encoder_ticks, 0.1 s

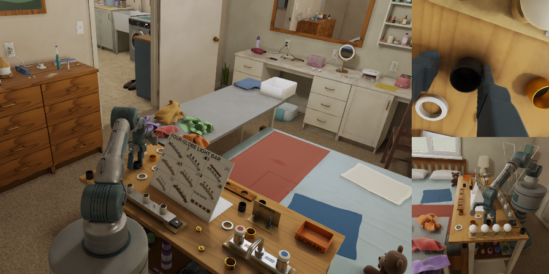R joints -39 65 61 0 54 129, 584 451 818, 0 0 -100, 100 1 0, 58. Torso joints 187. Base. Camera -488 -788 1863, 72 52 -46, 62 -78 7
1602,2784,2740,2049,2666,3512,58,187,0,0,2048

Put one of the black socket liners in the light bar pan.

1602,2784,2739,2049,2667,3515,58,187,0,0,2048
